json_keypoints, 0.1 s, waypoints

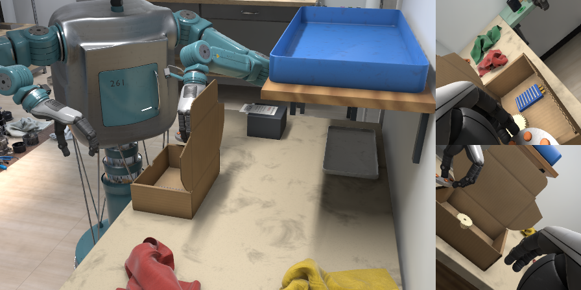R 473 -265 134, 19 15 -97, 78 57 24, 71, tips 15 4 125, 21 89 126, 4 90 125. L 498 19 110, 3 0 -100, -79 61 -2, 16, tips 15 -30 124, 21 -61 125, 4 -60 126. Base. Camera 1494 -510 621, -76 48 -43, 53 85 -1
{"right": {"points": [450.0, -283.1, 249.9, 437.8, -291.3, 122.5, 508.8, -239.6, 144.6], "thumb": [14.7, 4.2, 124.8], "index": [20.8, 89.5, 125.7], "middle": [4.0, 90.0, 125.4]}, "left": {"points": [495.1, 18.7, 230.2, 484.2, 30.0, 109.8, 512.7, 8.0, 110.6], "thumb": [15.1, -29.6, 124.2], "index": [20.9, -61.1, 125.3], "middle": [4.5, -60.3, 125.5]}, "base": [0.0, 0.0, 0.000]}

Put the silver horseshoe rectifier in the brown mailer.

{"right": {"points": [450.3, -282.8, 250.1, 437.7, -291.3, 122.7, 509.4, -239.4, 144.8], "thumb": [14.8, 4.5, 124.8], "index": [20.8, 90.1, 125.9], "middle": [3.4, 90.5, 125.3]}, "left": {"points": [535.2, -41.7, 226.6, 531.9, -38.4, 106.2, 548.4, -51.7, 107.2], "thumb": [16.1, -45.4, 119.4], "index": [20.3, -52.0, 122.3], "middle": [4.4, -54.6, 123.3]}, "base": [0.1, 0.4, -0.001]}
